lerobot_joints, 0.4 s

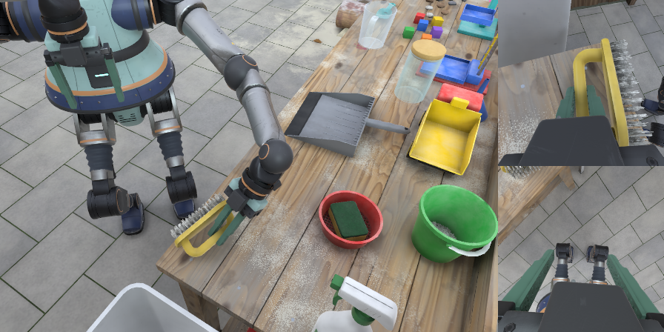R joints 124 3 -96 72 -56 97 -111, 410 30 299, 0 0 -100, 0 -100 0, 80. L joints 71 27 -54 36 95 -79 -57, 633 219 57, 17 -59 -79, -86 -48 17, 17. Torso joints 230. Camera 1026 183 731, -64 17 -75, 25 97 1
{"right_j1.pos": 124.3, "right_j2.pos": 3.0, "right_j3.pos": -95.7, "right_j4.pos": 72.0, "right_j5.pos": -56.2, "right_j6.pos": 97.0, "right_j7.pos": -110.6, "right_grip.pos": 100, "left_j1.pos": 71.1, "left_j2.pos": 27.2, "left_j3.pos": -54.1, "left_j4.pos": 36.4, "left_j5.pos": 94.5, "left_j6.pos": -79.3, "left_j7.pos": -56.8, "left_grip.pos": 22, "t1.pos": 230.1}

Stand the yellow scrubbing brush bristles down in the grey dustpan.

{"right_j1.pos": 124.3, "right_j2.pos": 3.0, "right_j3.pos": -95.7, "right_j4.pos": 72.1, "right_j5.pos": -56.2, "right_j6.pos": 97.0, "right_j7.pos": -110.5, "right_grip.pos": 100, "left_j1.pos": 64.5, "left_j2.pos": 42.5, "left_j3.pos": -53.3, "left_j4.pos": 64.8, "left_j5.pos": 90.4, "left_j6.pos": -72.9, "left_j7.pos": -44.1, "left_grip.pos": 0, "t1.pos": 230.1}
